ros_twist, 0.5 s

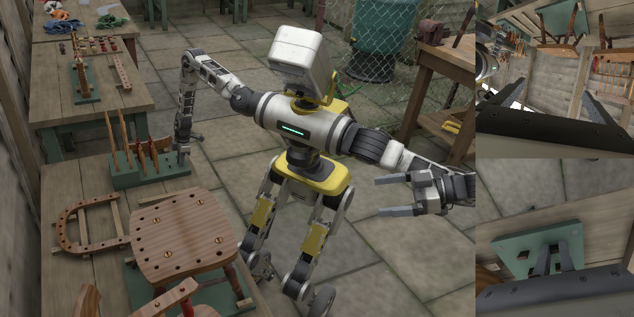R 41 -574 39, 12 -7 -99, 52 86 0, 17. L 254 328 474, 38 -86 -34, 91 41 0, 110. Base. Camera 1049 451 1089, -67 -47 -58, -59 81 3

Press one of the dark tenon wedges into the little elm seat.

right_twist: {linear: {x: 0.020, y: 0.015, z: 0.083}, angular: {x: -0.05, y: -0.08, z: 0.00}}
right_gripper: {position: 0.000}
left_twist: {linear: {x: 0.000, y: 0.000, z: 0.000}, angular: {x: 0.00, y: 0.00, z: 0.00}}
left_gripper: {position: 0.110}
cmd_vel: {linear: {x: 0.000, y: 0.000}, angular: {z: 0.000}}
